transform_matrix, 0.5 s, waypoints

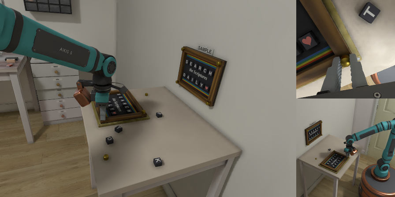R 374 376 820, -1 0 -100, -6 -100 0, 16. Camera 390 -291 1246, 22 87 -45, 97 -20 9
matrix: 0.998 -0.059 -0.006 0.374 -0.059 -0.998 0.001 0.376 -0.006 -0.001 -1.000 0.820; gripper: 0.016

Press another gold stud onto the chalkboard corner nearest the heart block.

matrix: 0.998 -0.058 -0.003 0.374 -0.058 -0.998 -0.001 0.376 -0.003 0.001 -1.000 0.820; gripper: 0.028
